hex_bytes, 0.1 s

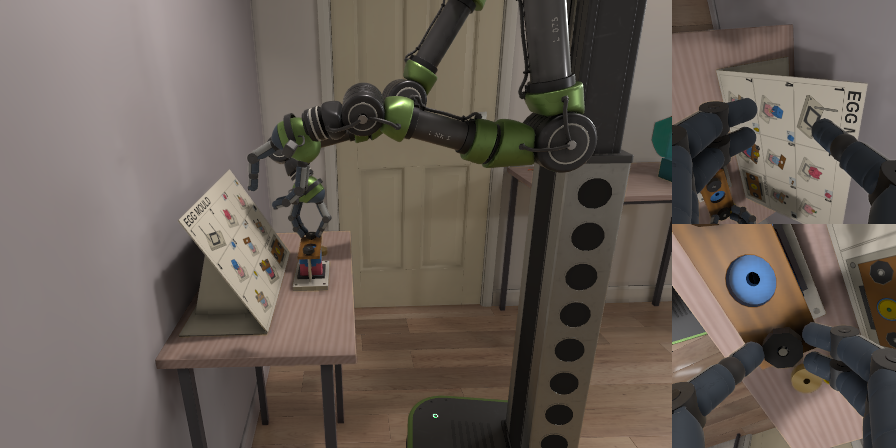R -88 447 1159, 0 100 0, -93 0 36, 27, tips 0 -23 146, 12 22 147, -12 21 147. L -138 234 821, -55 83 5, -82 -55 16, 39, tips 0 29 146, 12 -27 147, -12 -27 147. Camera 1362, -1 35 94, 100 4 0

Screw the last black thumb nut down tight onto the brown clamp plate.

800800800800800800D438007F28018007DD8008007D6801800800800800800800B09800800800800800800800800800
